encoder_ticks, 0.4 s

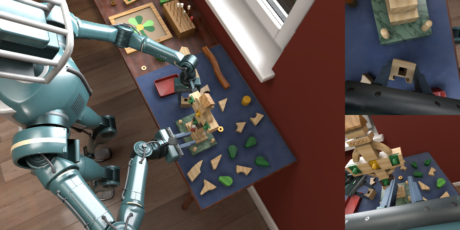R joints 97 58 -125 133 -3 -54 -78, 486 -162 229, 86 28 -42, 31 -95 0, 26. L joints 48 18 -52 67 -117 81 -63, 528 80 36, -3 -34 -94, -99 11 -1, 45. Torso joints 417. Base. Camera 317 -513 1284, 10 39 -91, 99 -14 5
3151,2706,629,3557,2014,1439,1157,26,2589,2255,1458,2814,715,2972,1336,45,417,0,0,2048

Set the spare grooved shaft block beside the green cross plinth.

3153,2706,629,3558,2016,1438,1155,26,2555,2285,1500,2959,649,2997,1596,35,417,0,0,2048
